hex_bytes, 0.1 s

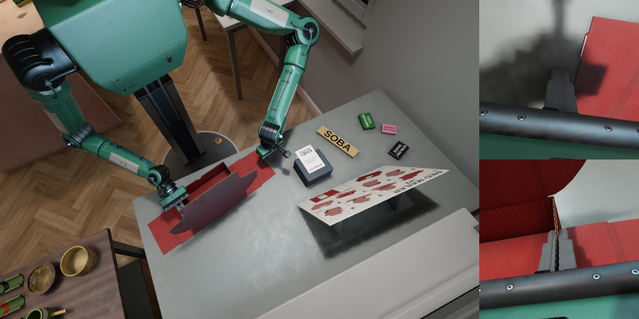R -309 990 238, 50 50 -71, -82 0 -58, 2. L 31 1031 515, -1 100 0, -81 -1 -58, 0. Base. Camera 1049, -9 89 44, 99 10 0

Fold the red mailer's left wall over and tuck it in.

800800800800800800FFF7FE7FF819800800800FFF800800800
